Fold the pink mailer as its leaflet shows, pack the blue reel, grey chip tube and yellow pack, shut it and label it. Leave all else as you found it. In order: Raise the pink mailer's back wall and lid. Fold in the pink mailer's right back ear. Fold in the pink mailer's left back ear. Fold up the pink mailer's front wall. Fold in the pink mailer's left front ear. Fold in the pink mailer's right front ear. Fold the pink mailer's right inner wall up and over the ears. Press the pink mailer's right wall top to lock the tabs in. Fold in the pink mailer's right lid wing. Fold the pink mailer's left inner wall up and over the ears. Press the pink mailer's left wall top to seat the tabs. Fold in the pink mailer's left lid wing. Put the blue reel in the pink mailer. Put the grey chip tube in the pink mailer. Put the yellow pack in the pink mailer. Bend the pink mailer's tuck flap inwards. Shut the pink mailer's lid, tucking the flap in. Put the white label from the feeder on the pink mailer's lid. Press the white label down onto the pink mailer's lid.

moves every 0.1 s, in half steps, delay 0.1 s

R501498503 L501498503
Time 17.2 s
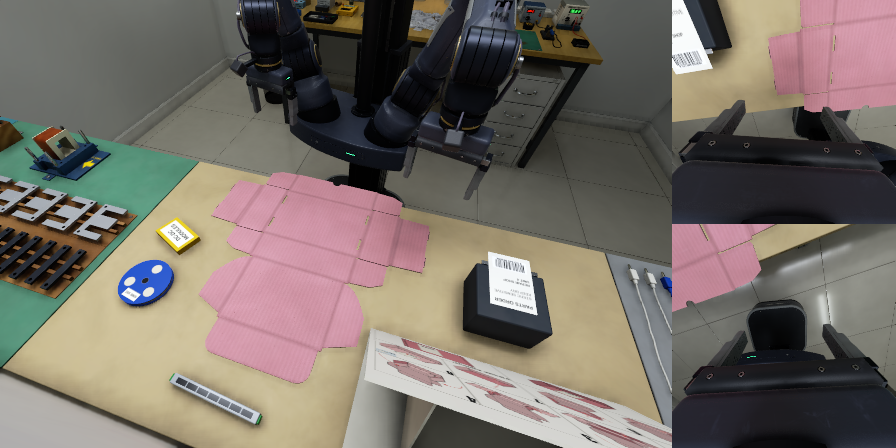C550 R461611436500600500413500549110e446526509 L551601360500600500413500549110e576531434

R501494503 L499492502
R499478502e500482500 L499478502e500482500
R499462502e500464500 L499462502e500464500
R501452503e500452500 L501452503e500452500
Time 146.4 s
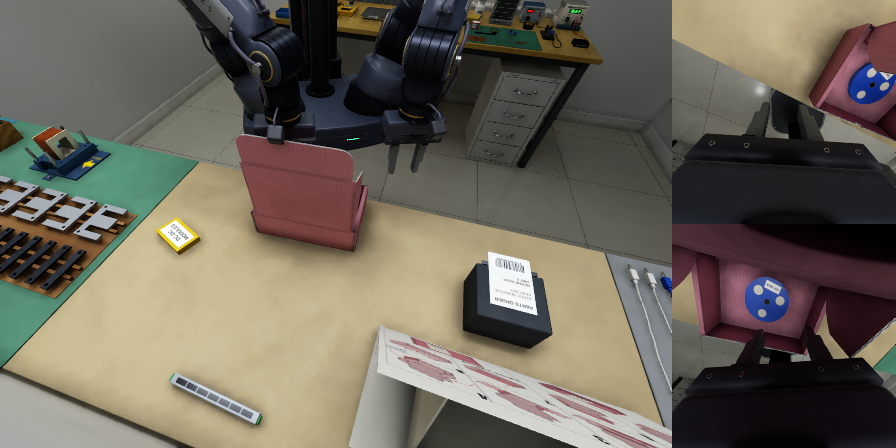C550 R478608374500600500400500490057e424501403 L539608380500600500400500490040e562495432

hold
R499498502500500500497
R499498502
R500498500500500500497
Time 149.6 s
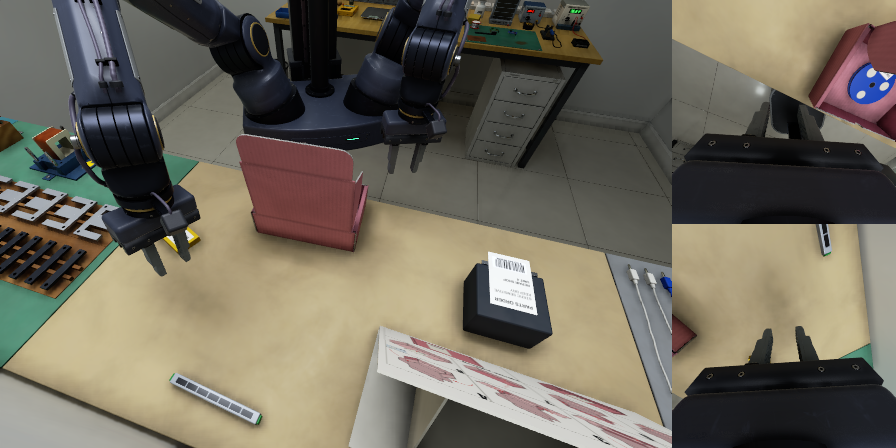C550 R434613317492599485440483422033e412518389 L538608380500600500400500490040e562495432

R548500393495478504500
R548500393495478504500
R546504396495478504500
R543508401495480504500
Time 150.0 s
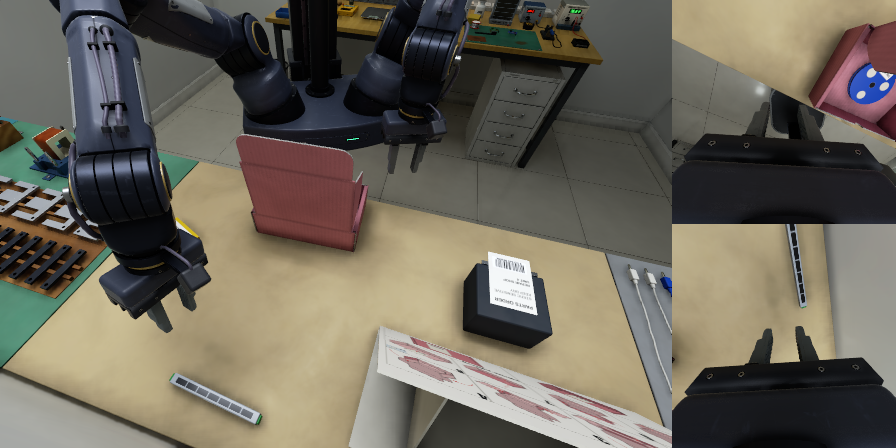C550 R444613294492598482454480414033e422532375 L538608380500600500400500490040e562495432

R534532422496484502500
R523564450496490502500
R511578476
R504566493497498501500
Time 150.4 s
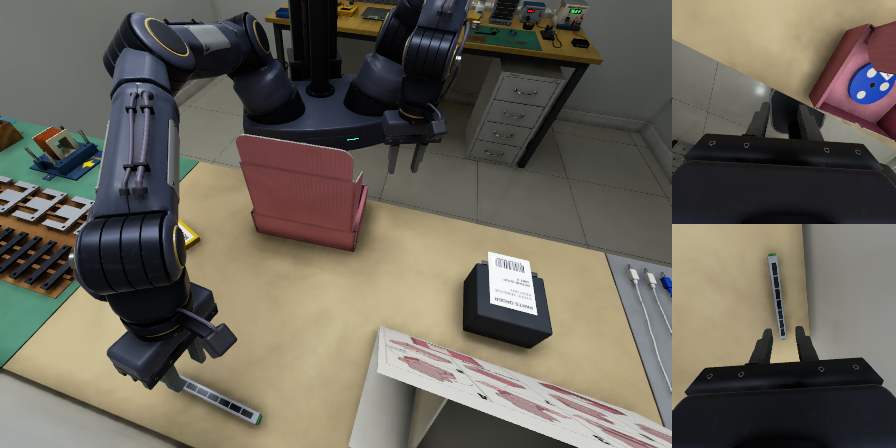C550 R451620278492598480464478409033e436550365 L539608380500600500400500490040e562495432

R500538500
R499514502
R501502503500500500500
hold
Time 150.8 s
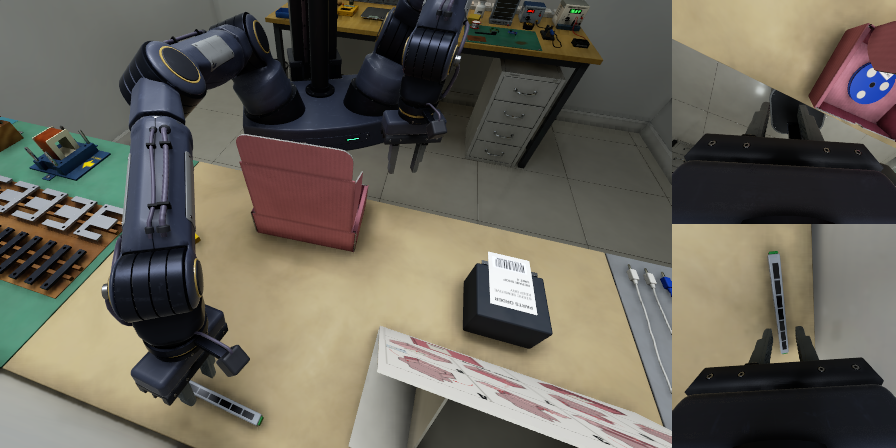C550 R451630277492597479465477409033e437556364 L538608380500600500400500490040e562495432

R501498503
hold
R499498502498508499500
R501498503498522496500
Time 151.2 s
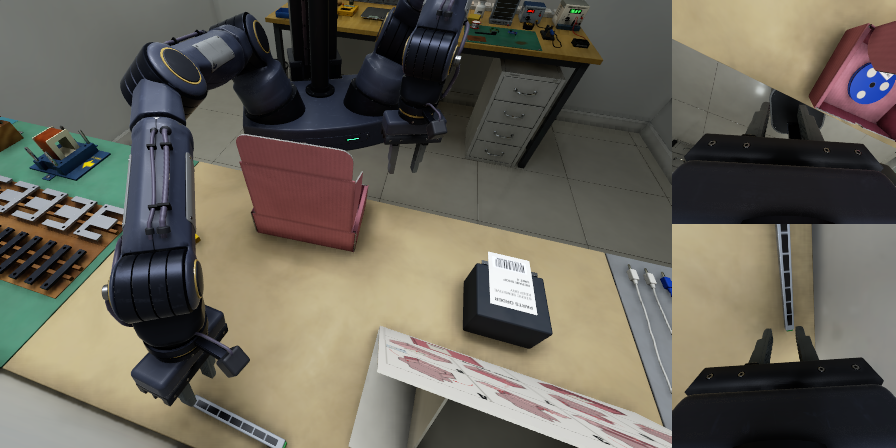C550 R451630277492597479465478409033e437556364 L539608380500600500400500490040e562495432

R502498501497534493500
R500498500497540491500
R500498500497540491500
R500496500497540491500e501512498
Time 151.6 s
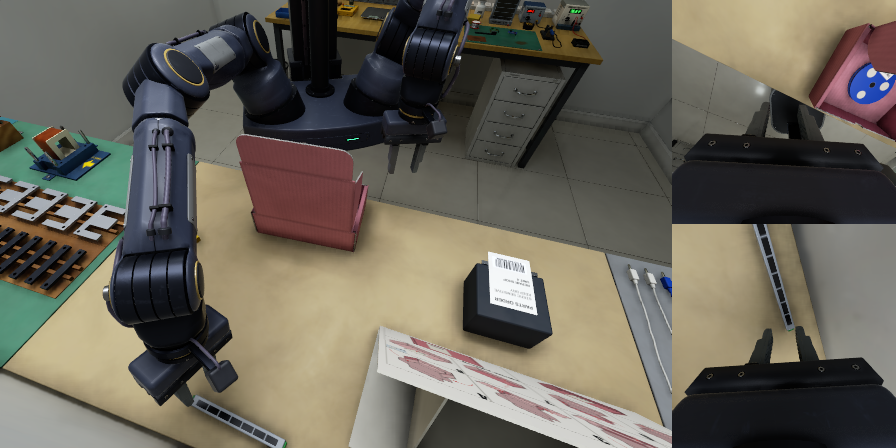C550 R451630276492597479443478421033e438556364 L539608380500600500400500490040e562495432

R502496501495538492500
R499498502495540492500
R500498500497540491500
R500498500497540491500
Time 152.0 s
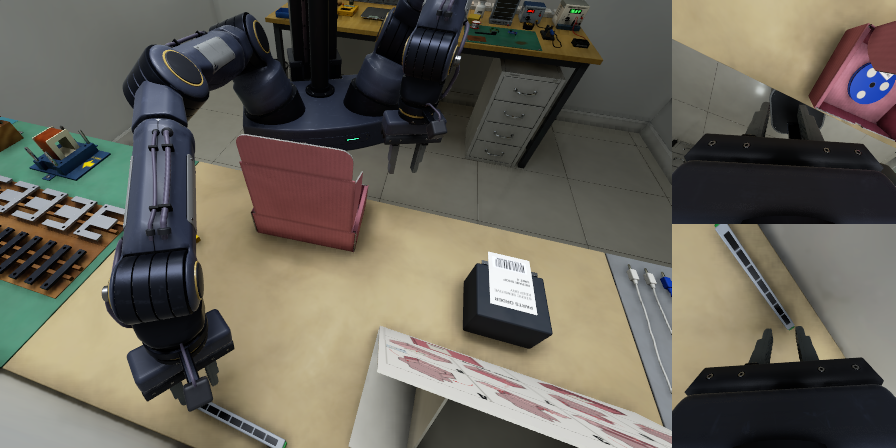C550 R451630276492597479422480440033e438556364 L538608380500600500400500490040e562495432

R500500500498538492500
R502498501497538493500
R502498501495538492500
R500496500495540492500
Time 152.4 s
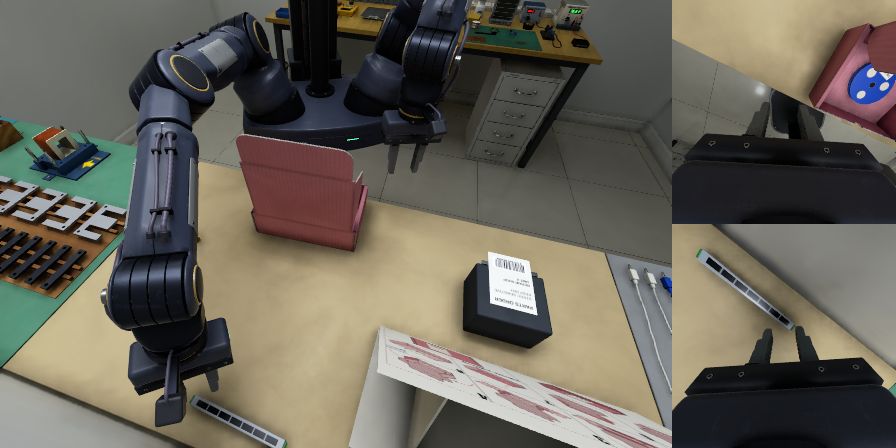C550 R452630275492597479408484464033e440558363 L539608380500600500400500490040e562495432

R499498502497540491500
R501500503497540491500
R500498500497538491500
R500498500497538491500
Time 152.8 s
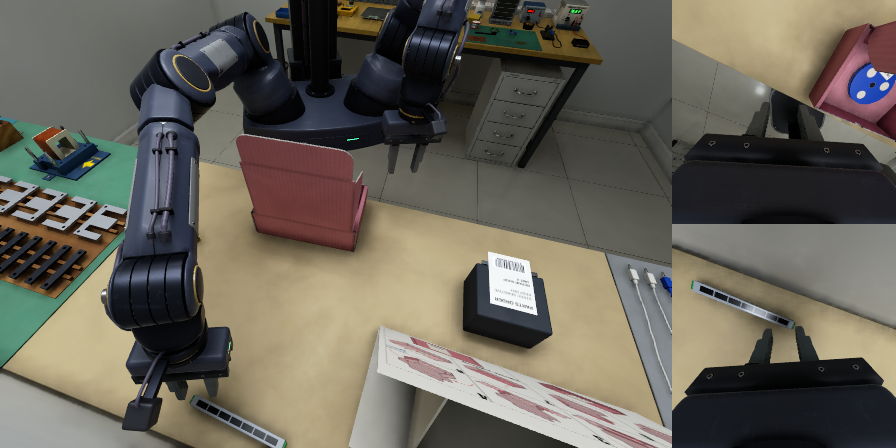C550 R452630275492597479401490493033e440558363 L539608380500600500400500490040e562495432

R500498500495538492500
R500498500495540492500
R502496501498540492500
R502498501498538492500
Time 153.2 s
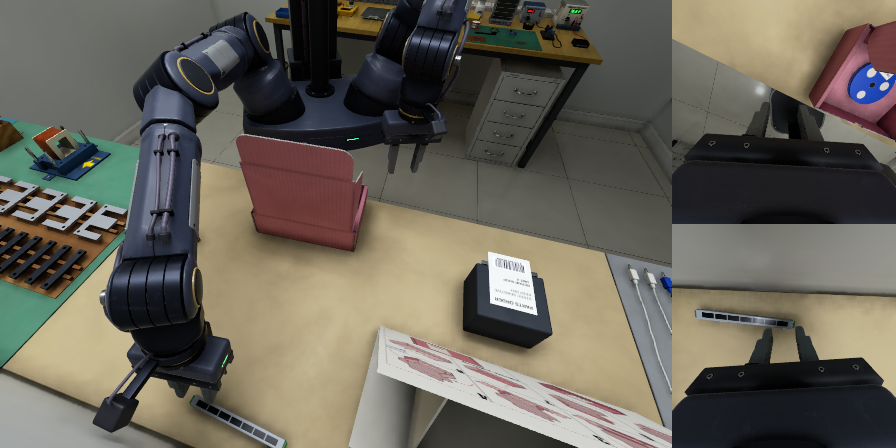C550 R451630274492597479402496520033e441558363 L539608380500600500400500490040e562495432

R502498501497538491500
R499498502495540492500
R499498502495540492500
R502498501497540491500
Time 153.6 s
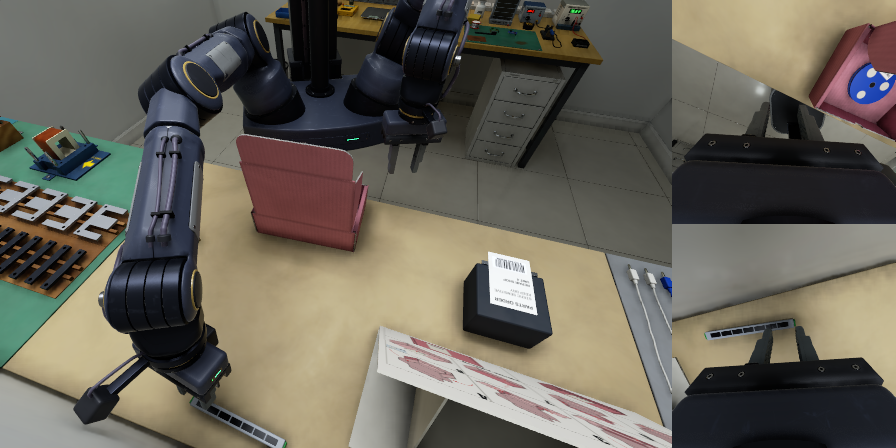C550 R452630274491597479412502547033e442560363 L538608380500600500400500490040e562495432

R500498500497538491500
R499498502497540491500
R499498502495540492500
R501498503495540492500
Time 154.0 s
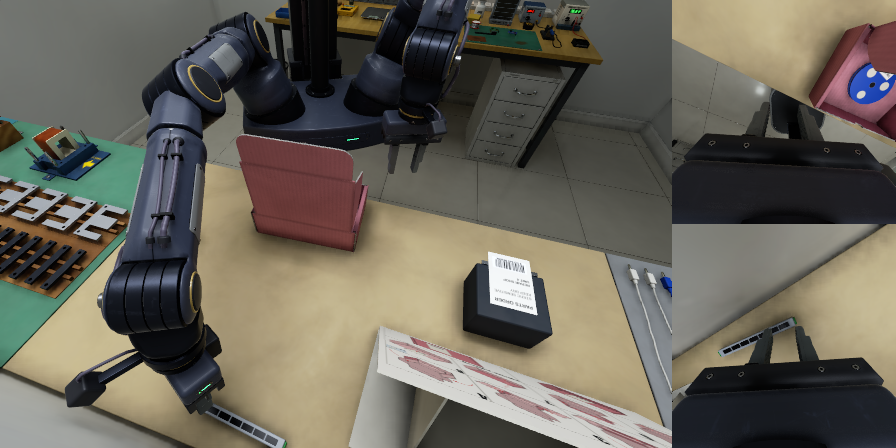C550 R452630274492597479428509569033e443561363 L539608380500600500400500490040e562495432

R502498501497540491500
R500498500497540491500
R500498500498538492500
R499498502497538493500
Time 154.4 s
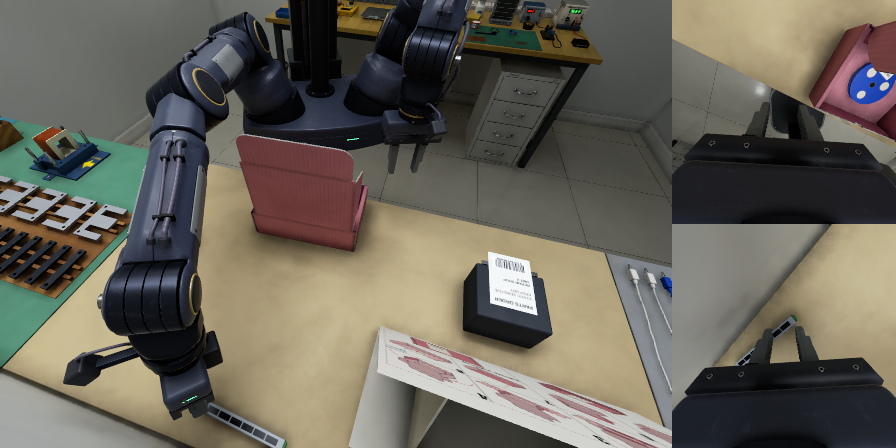C550 R452630273492597479451515586033e444562363 L539608380500600500400500490040e562495432

R501498503495540492500
R501498503495540492500
R501498503497538491500
R502500501497538491500
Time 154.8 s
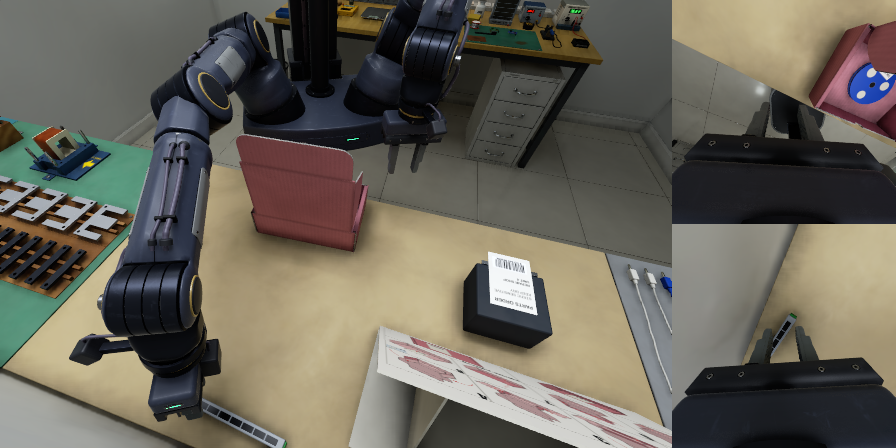C550 R452630273491597479478519596033e446563363 L538608380500600500400500490040e562495432

R500498500497540491500
R502498501497540491500
R501498503495540492500
R499498502495538492500
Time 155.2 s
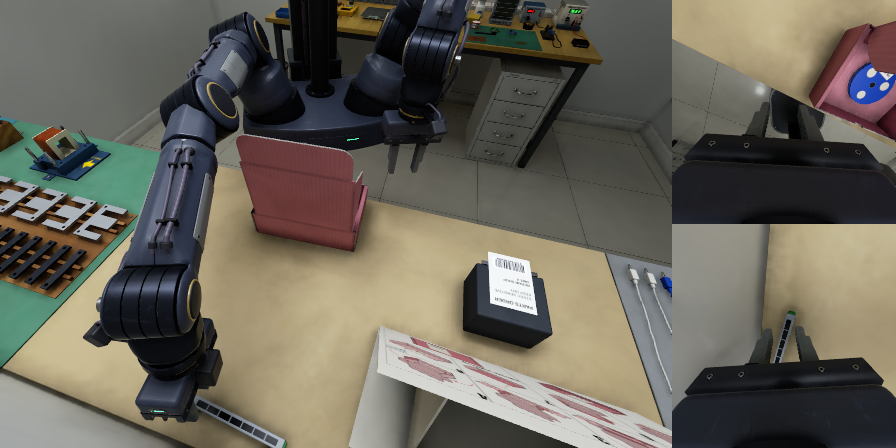C550 R452630272492597479506521597033e448566362 L539608380500600500400500490040e562495432

R499496502495538492500
R501498503498536492500e518532498
R499496504497528493500
R499502504499514497500
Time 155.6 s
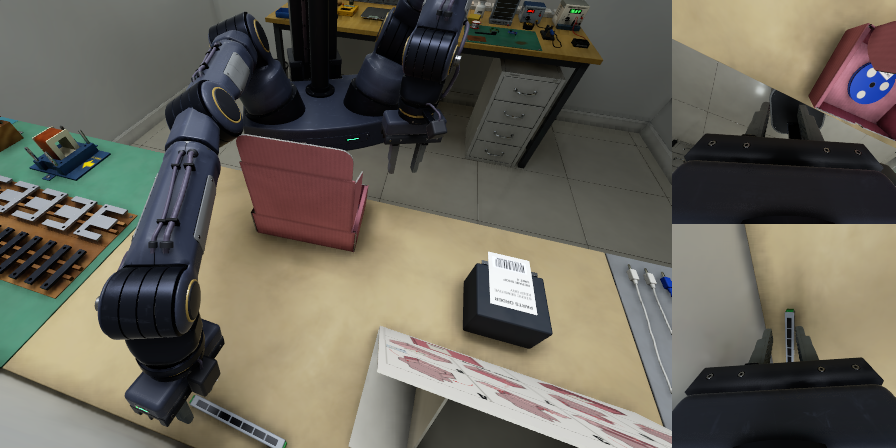C550 R451628271492597478533523592033e449568362 L538608380500600500400500490040e562495432

hold
hold
R502512504501498498500
R511516502499498490500
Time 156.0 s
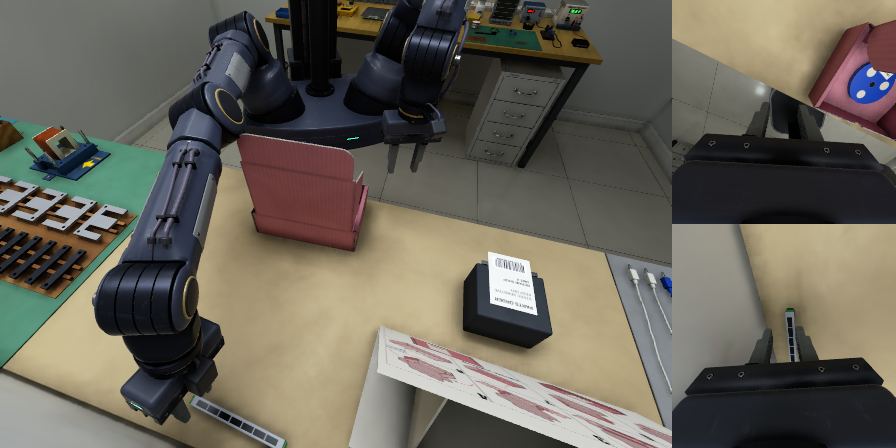C550 R452628272492597478536523590033e450569362 L538608380500600500400500490040e562495431

R517518499494500480500
R521510497490500472500e433454504
R523506501490500472500
R518520502493500478500
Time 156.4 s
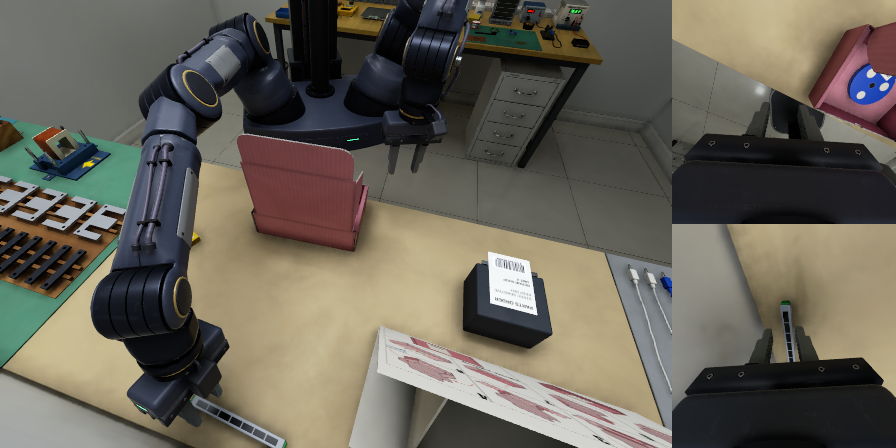C550 R455632271506596474539522589033e441562363 L539608380500600500400500490040e562495432

R511532502496500488500
R503536502
R503532502
R499518504
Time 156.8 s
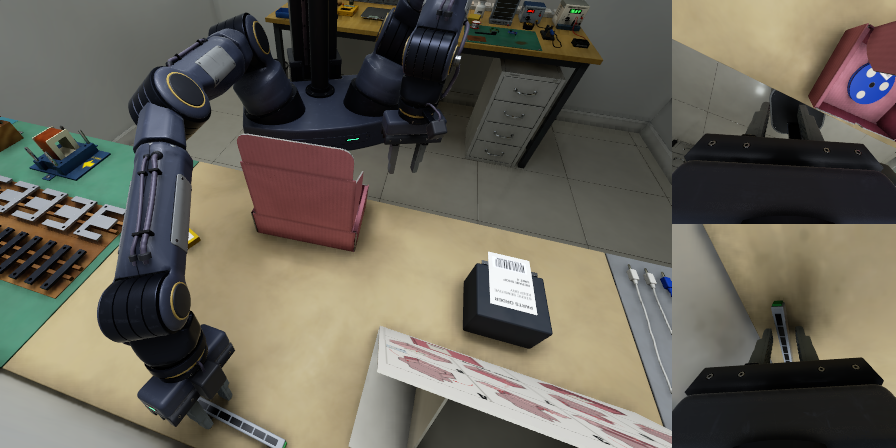C550 R457638271513595472541521589033e437564363 L539608380500600500400500490040e562495432

R499510504
R498510503500500500497
hold
hold
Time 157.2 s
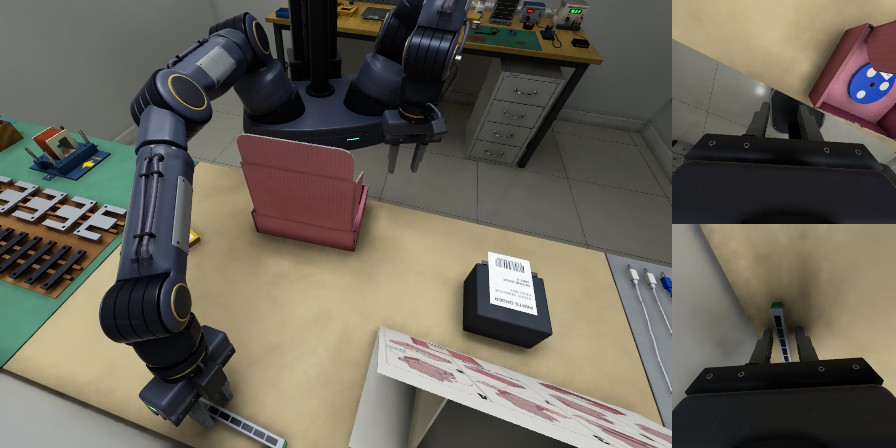C550 R457639271514595471541521589032e437565363 L539608380500600500400500490040e562495432

hold
R497510501499500502497
hold
R497508501499500502497
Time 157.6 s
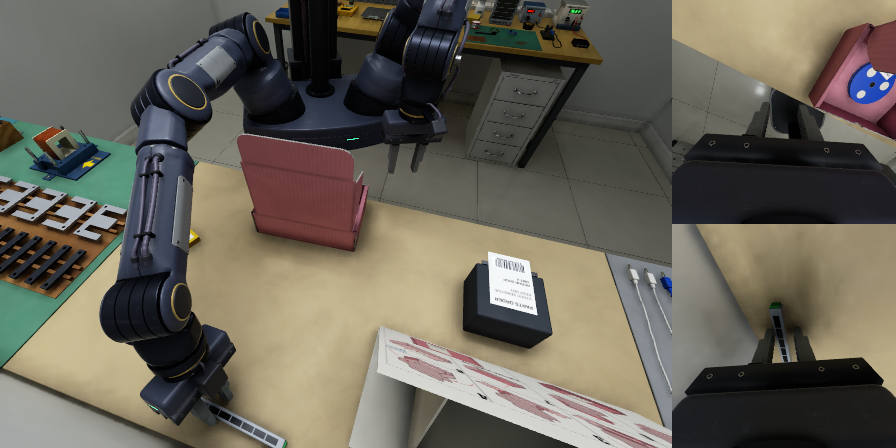C550 R458639271514595472541520589027e437565363 L539608380500600500400500490040e562495432

hold
R497508498498500503497
hold
R495508497497500501497
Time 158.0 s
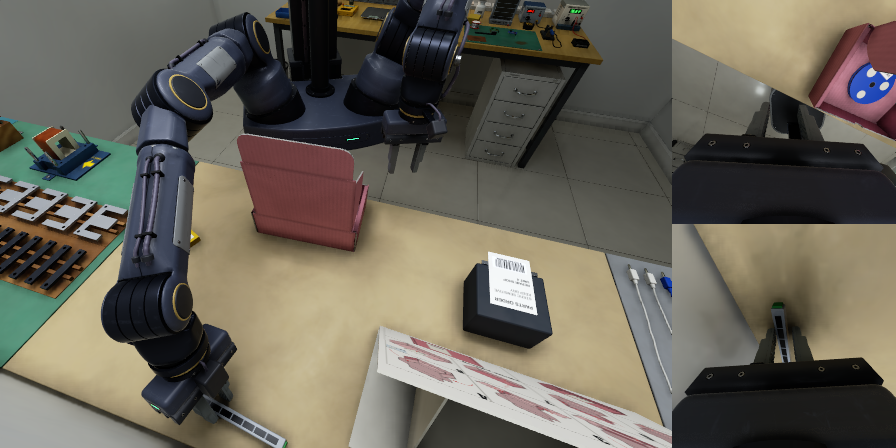C550 R458639272514595473541520589024e437565363 L539608380500600500400500490040e562495432

R495508497497500501500
R493508496496500502497
hold
hold
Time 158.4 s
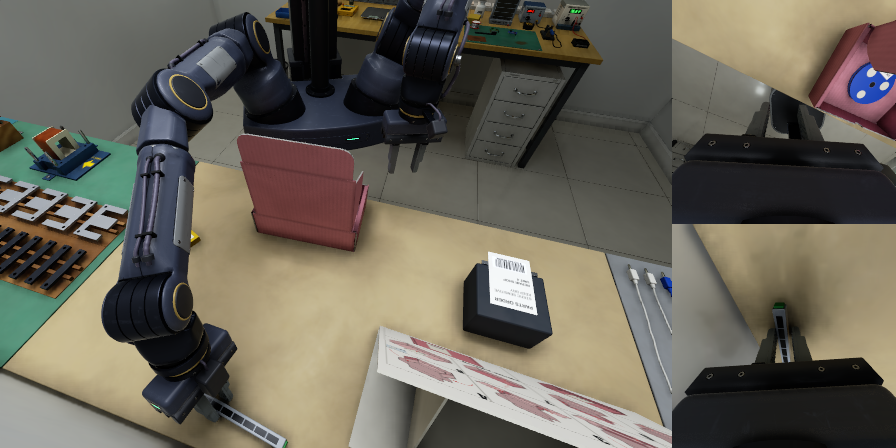C550 R458639272514595473540520589021e437565363 L539608380500600500400500490040e562495432

R494508494
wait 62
R495506497
R496506499
R496504499497502501497
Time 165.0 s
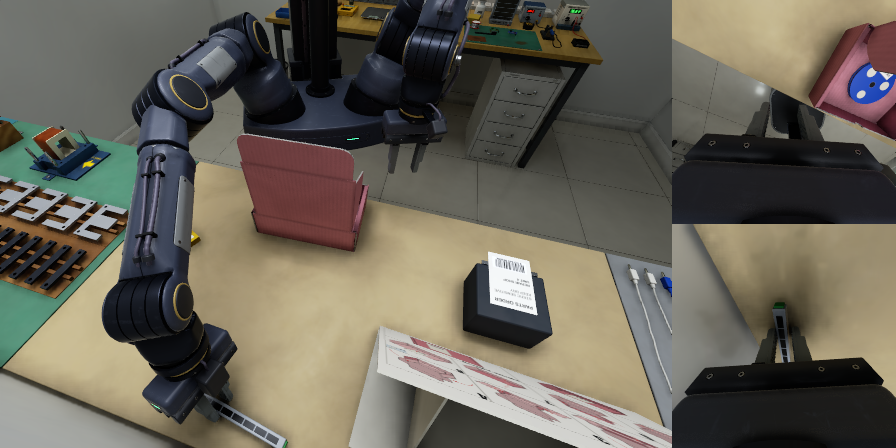C550 R458639272514595473540520589021e437565363 L539608380500600500400500490040e562495432

hold
hold
hold
hold
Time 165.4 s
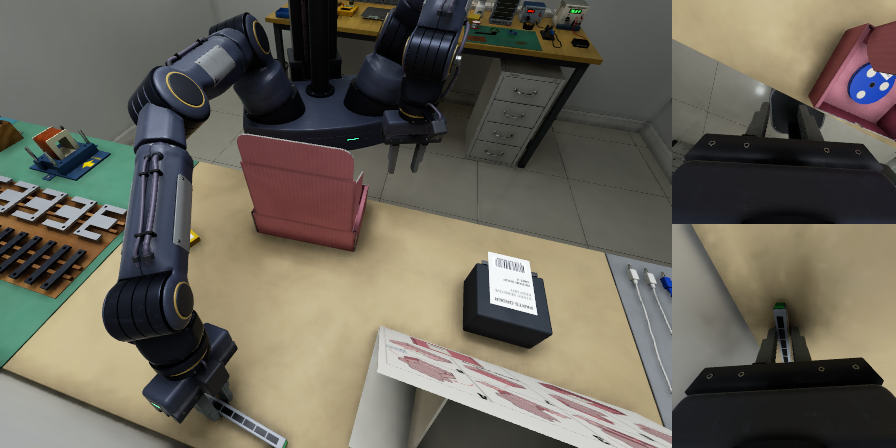C550 R458639272514595472541520589020e436564363 L539608380500600500400500490040e562495432

R497504501499500502497
hold
hold
R498496511
R497486519
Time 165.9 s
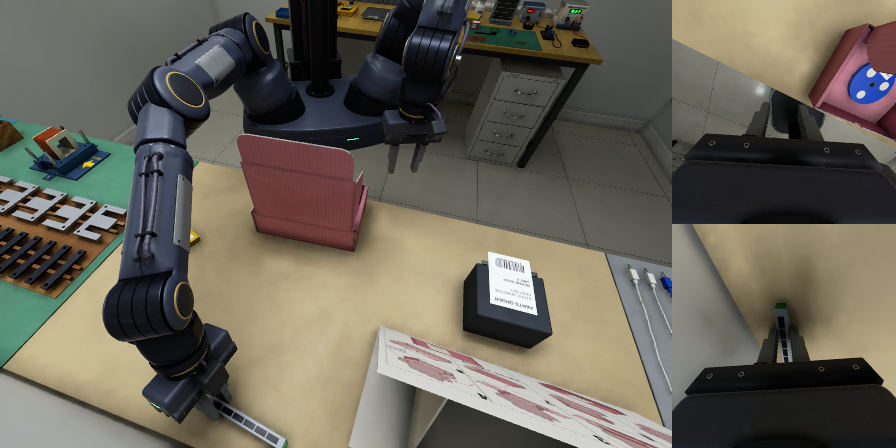C550 R458639272514595472541520589017e436564363 L539608380500600500400500490040e562495432

R495468530
R490454534497500501497
R477450542
R463450553
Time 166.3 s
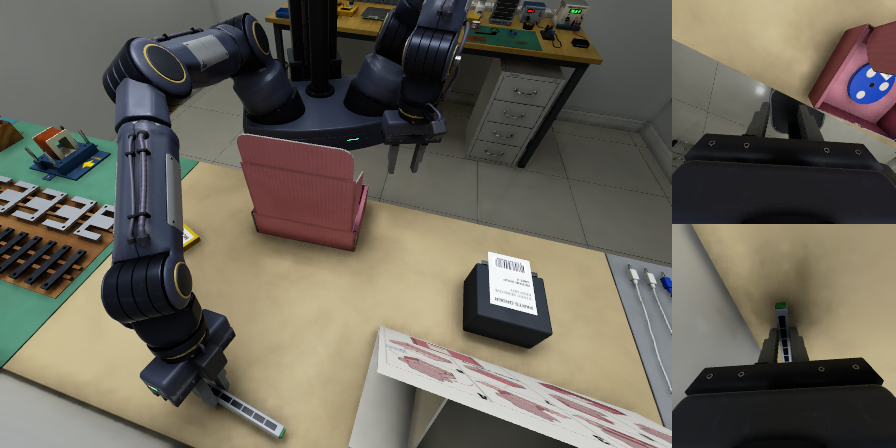C550 R457634276513595471541521589016e430553365 L538608380500600500400500490040e562495432

R451450561
R445452569503498499500
R441456576503496499500e436438551
R445462581506492499500
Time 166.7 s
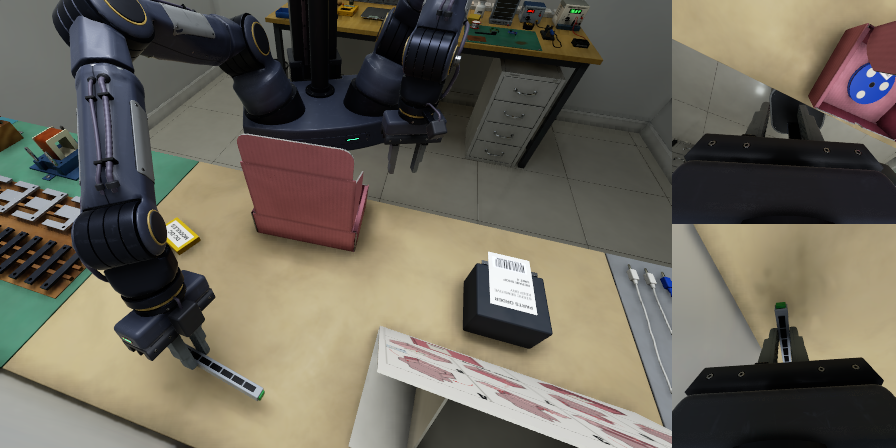C550 R448625288513595471541521589016e419536374 L538608380500600500400500490040e562495432

R446470587508486498500
R451476590511480498500
R453482594514478497500
R455482595514478497500
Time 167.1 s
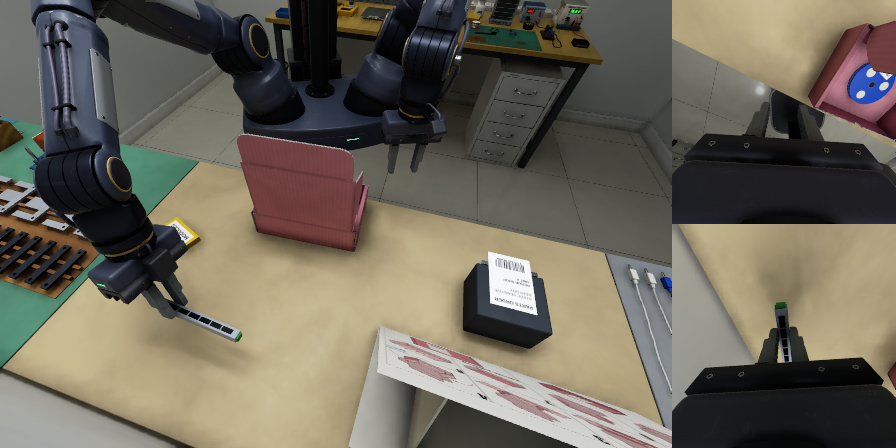C550 R437618305517596477533517593016e407526386 L538608380500600500400500490040e562495432

R452484595514476497500e453478553
R453484594514476497500
R454484592514478497500
R457484589514480497500
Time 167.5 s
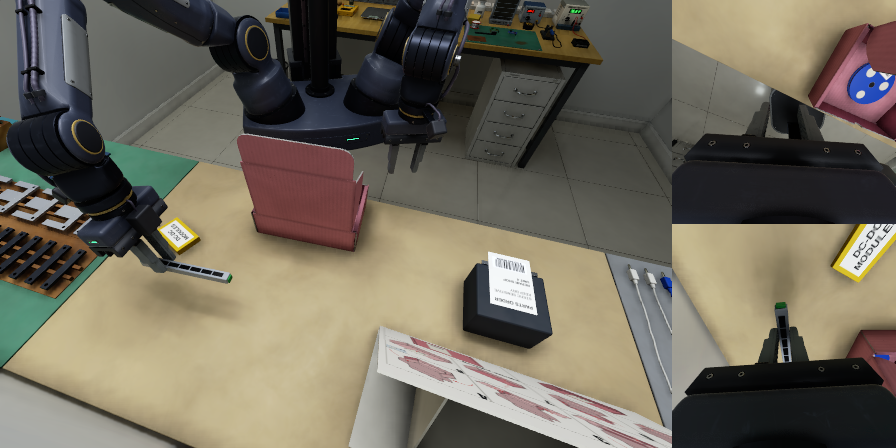C550 R427615324521597489518507598016e398520397 L538608380500600500400500490040e562495432

R465486572511482498500
R476490551508486498500
R487494527
R497498512503498499500
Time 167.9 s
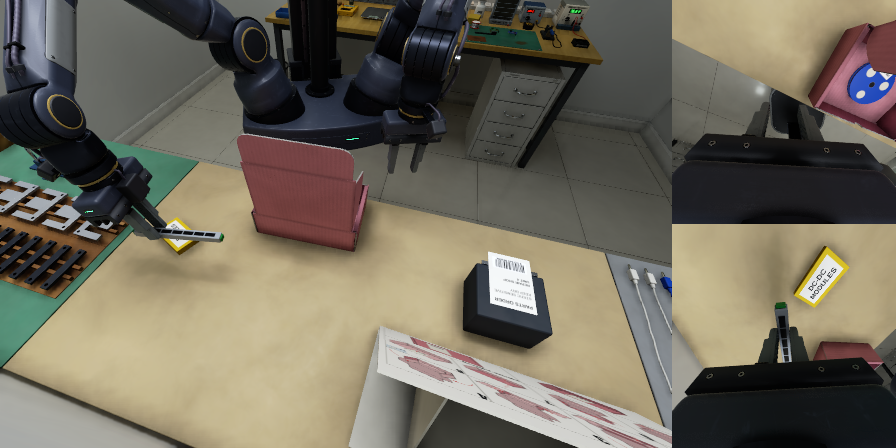C550 R420613339523597499505500600016e395515406 L538608380500600500400500490040e562495432

hold
hold
B499501499
B494505493
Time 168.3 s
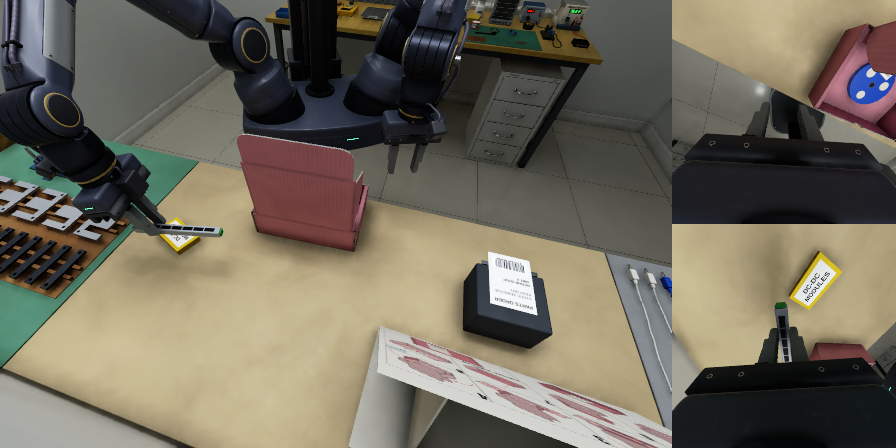C550 R419613340524597500504499600016e395515407 L538608380500600500400500490040e562495432

B484515483
B473526471
B464535461
B458540453
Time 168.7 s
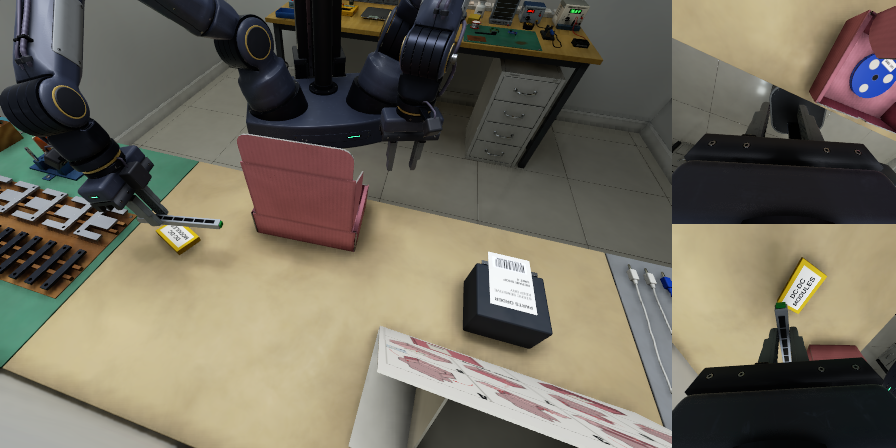C550 R417613349524597499509498600016e396515417 L538608384500600500400500495040e564495435

B456542451
B458540454
B463536459
B473526469
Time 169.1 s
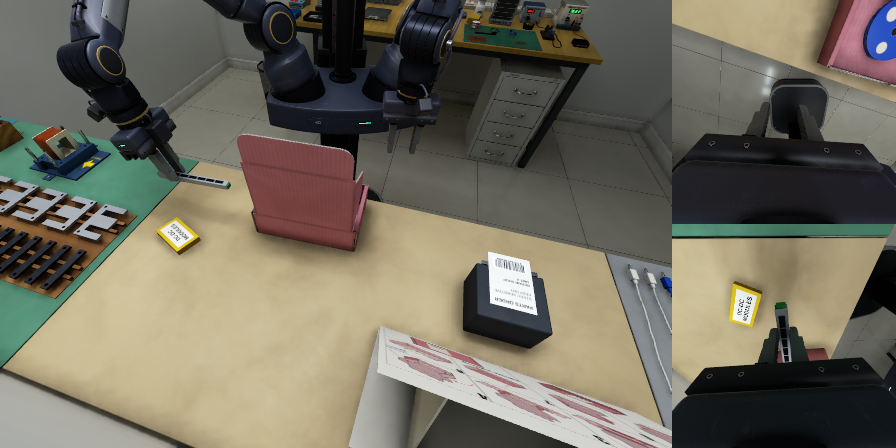C550 R416613381523597496522499598016e404515450 L540608399500600500400500508040e572495446

B483516481
hold
hold
hold
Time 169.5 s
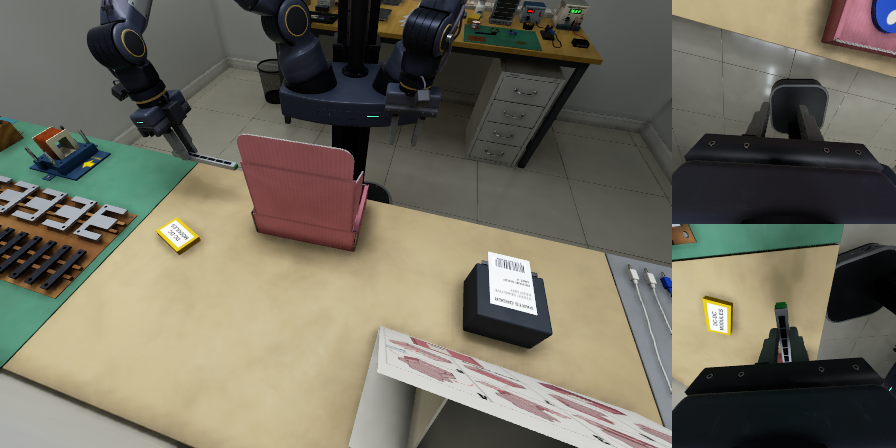C550 R417612395523597494528499596016e409515465 L542608405500600500401500514040e577495450

hold
hold
hold
hold
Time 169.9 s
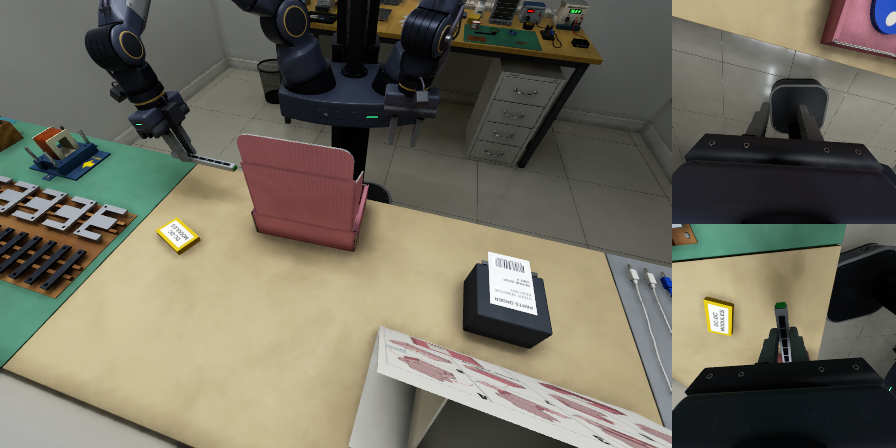C550 R416613394523597495528499596016e408515464 L542608405500600500401500514040e577495450

hold
R517496506
R539492513
R565488521500498500500
R586488525
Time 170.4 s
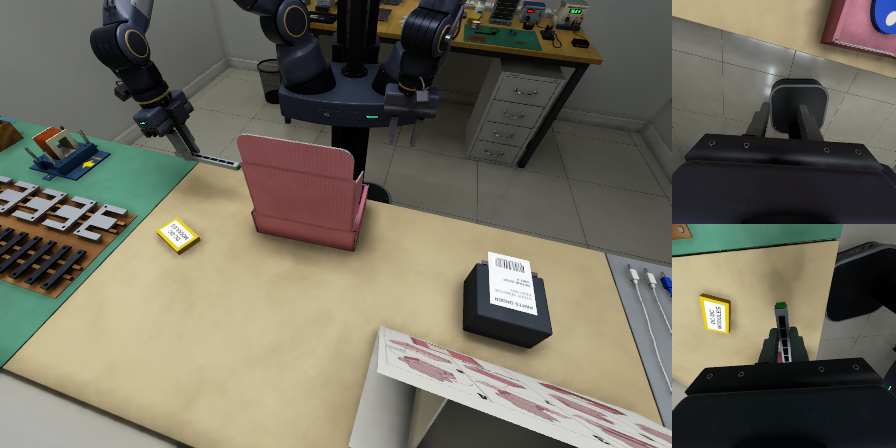C550 R420612395523597494528499596016e410514465 L542608405500600500401500514040e577495450

R605488523500498500500
R611492517498498499500
R611498506498496499500e520492480
R610502493e518502464
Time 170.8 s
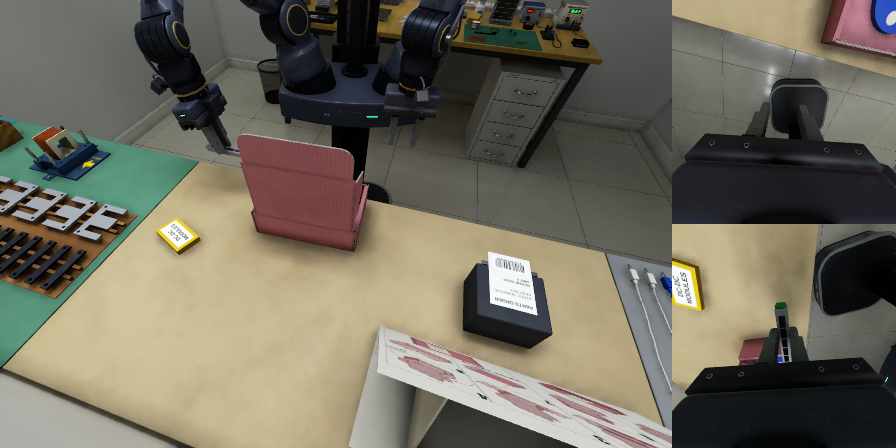C550 R439610399523597495526499596016e416508465 L542608405500600500401500514040e577495450

R610508481500498500500e522510448
R612510475500498500500e529514438
R607512467498498499500e532518433
R605512463498498499500e537522429
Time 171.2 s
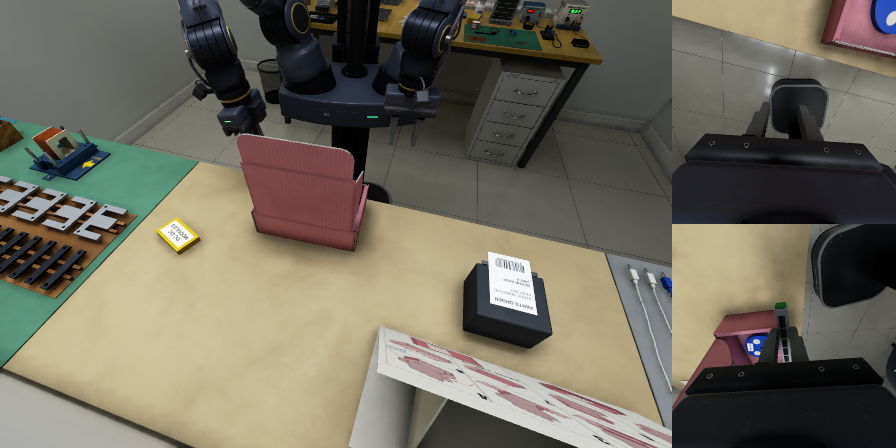C550 R462612395523597495525499597016e421509456 L542608405500600500401500514040e577495450

R598516456498498499500
R590526454498498499500
R560554456
R527578465500498500500
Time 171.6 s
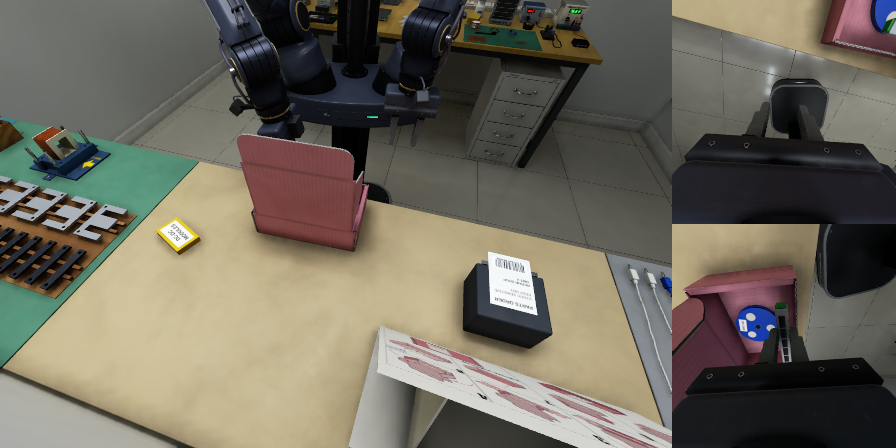C550 R482616386524597495523500597016e429514441 L542608405500600500401500514040e577495450

R504582476e508554448
R497564486e500544464
R497546493
R497534498
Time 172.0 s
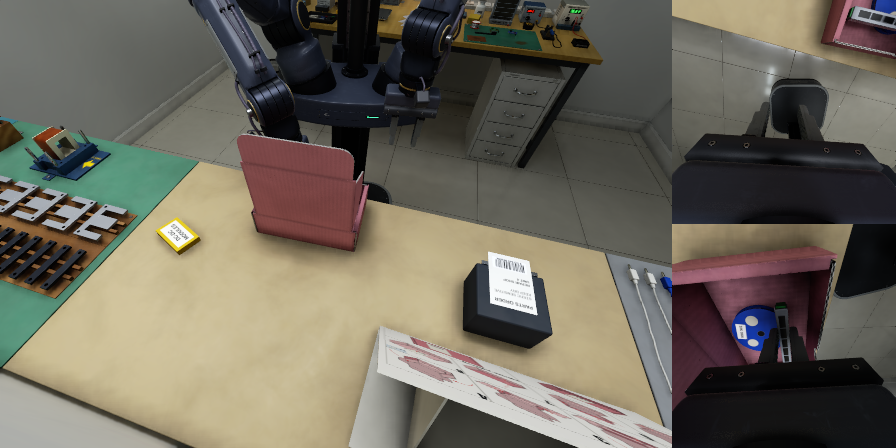C550 R485631381524597495522499597016e432524430 L542608405500600500401500514040e577495450

R498518499
hold
hold
hold
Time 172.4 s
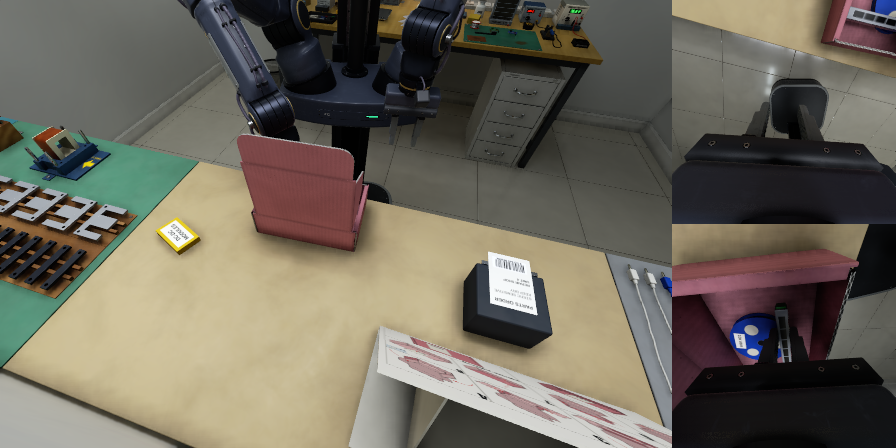C550 R485635380524597495522500597016e432527428 L542608405500600500401500514040e577495450

R499502502499500502512 L512500500500502500500
R499498502 L524500499500506500500
R500482507 L540500497500508500500
R503460514 L547498497500510500500
R506428520 L543498500500510500500
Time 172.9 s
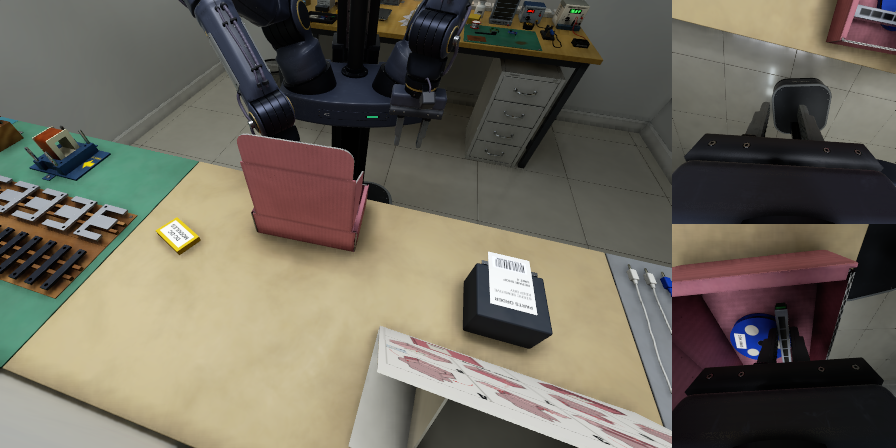C550 R485635380523597495522500597025e433526428 L546608404500600500401500517040e579495450

R503408528500498500500e486448551 L533500500500508500500
R477412535499488502500 L516500501
R446430543499478504500
R419458547498468506500
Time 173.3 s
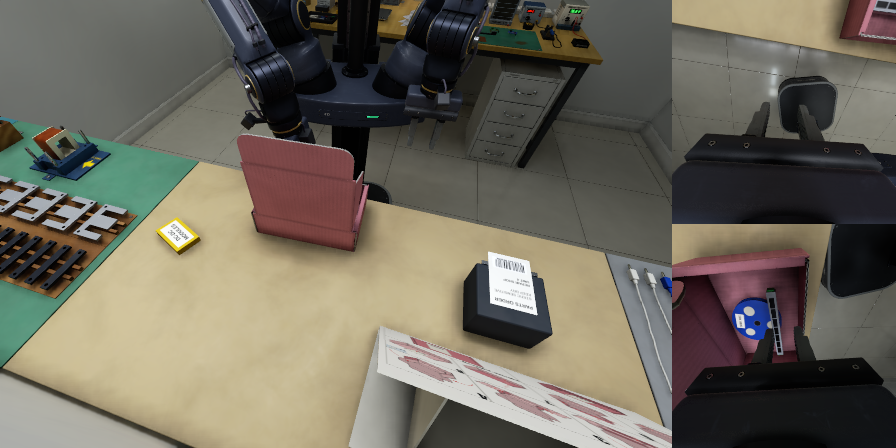C550 R484618385523597495520501598028e430516438 L553608404500600500403500522040e582495452

R407480544497462508500
R402492529497460508500
R405496510499460509540e461508530
R408498480499460509540e466522509 L502498501
